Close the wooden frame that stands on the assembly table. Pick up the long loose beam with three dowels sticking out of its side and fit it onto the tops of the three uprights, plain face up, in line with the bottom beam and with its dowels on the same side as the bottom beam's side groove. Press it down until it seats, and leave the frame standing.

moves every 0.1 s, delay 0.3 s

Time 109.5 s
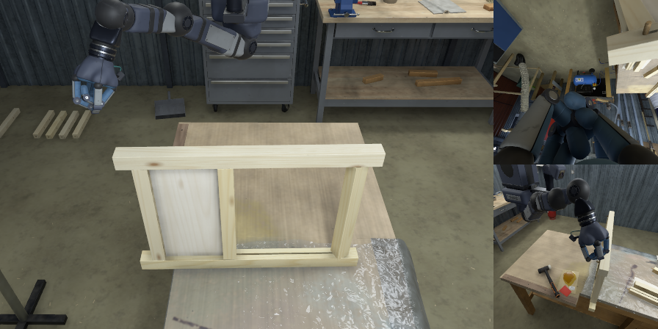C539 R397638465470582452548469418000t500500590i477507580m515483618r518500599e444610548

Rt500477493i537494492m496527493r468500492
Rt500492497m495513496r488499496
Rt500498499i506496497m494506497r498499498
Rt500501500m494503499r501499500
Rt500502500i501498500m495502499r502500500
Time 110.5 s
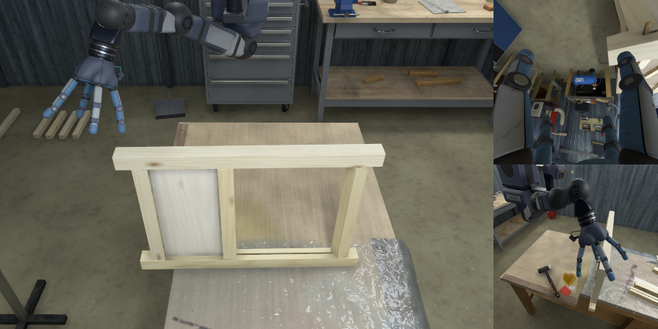C539 R397638465470582452548469418150t500412647i587502648m502585647r417501650e444610548

Ri500499499r499499499
Rm499500500
Rt500501500m499500500r501499500
hold
hold
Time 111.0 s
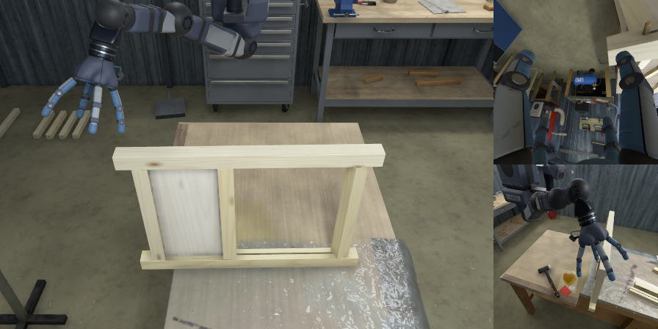C539 R397638465470582452548469418150t500413647i586501647m501586647r413500646e444610548

hold
hold
hold
hold
hold
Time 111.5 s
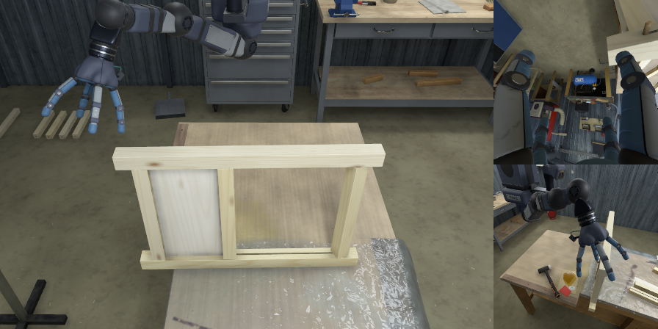C539 R397638465470582452548469418150t500413647i586500647m501586647r413500646e444610548

done
